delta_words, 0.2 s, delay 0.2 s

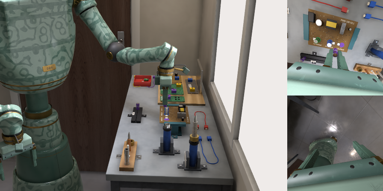R -449 703 1011, 0 100 0, -70 0 -71, 110. L 94 557 1305, 0 100 0, -6 0 -100, 15. Base. Camera 1501, 0 38 93, 100 0 0

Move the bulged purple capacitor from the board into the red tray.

R right 0 tipaway 0 L left 18 up 2 away 96 tipaway 0 close 15
